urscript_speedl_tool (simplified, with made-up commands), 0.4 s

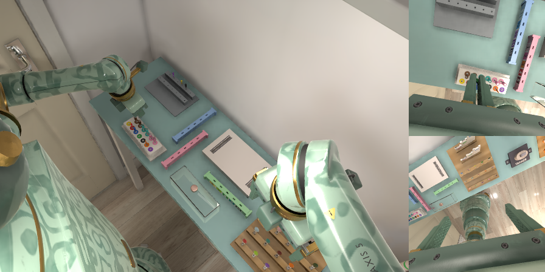R 127 565 155, 0 100 0, 48 0 -88, 110. L -188 827 563, 16 98 14, 65 0 -76, 5. Base. Camera 932, 1 87 50, 100 -1 0

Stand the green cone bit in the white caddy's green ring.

right: speedl(in_tool([0.000, 0.000, 0.000, 0.00, 0.00, 0.00]), a=5)
right: rq_move(0)
left: speedl(in_tool([-0.076, 0.060, -0.008, 0.00, 0.01, 0.03]), a=5)
left: rq_move(244)
set_base([0.000, 0.000, 0.000])
